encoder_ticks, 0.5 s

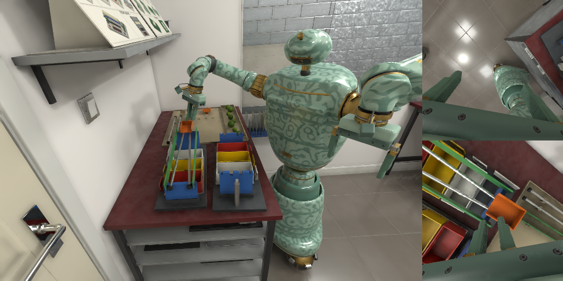R joints 144 58 -117 112 -116 109 4, 496 -322 220, 19 -14 -97, 17 -97 17, 20. L joints 13 139 8 123 160 -84 52, 384 331 249, 1 0 -100, 0 -100 0, 110. Torso joints 236. Base. Camera 936 457 592, -50 -71 -50, -80 60 -6
3687,2708,712,3325,726,3286,2090,20,2194,3624,2139,3442,3873,1093,2642,110,236,0,0,2048

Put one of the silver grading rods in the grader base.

3729,2886,687,3157,625,3433,1462,20,2192,3625,2139,3442,3871,1095,2642,110,236,0,0,2048
